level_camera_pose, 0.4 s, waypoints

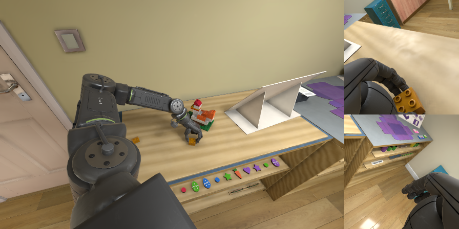R 569 234 -110, 0 100 0, 82 0 58, 81, tips 13 -10 103, 18 89 104, 3 90 105, -11 90 102, -24 88 86. L 99 540 408, -2 98 -20, -100 0 8, 26, tips 12 -19 104, 20 -58 105, 5 -58 105, -8 -33 53, -18 -33 48. Base. Head 55 42. Camera 571, 0 67 74, 100 0 0
R642558223500600500582500558081t500500500i500500500m500500500r500500500l500500500 L525635352498598480400500508026t500500500i500500500m500500500r500500500l500500500 B500500500 E500500

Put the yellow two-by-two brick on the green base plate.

L521628358502598480400501498011t503472490i498517495m499514495r500500498l500500497
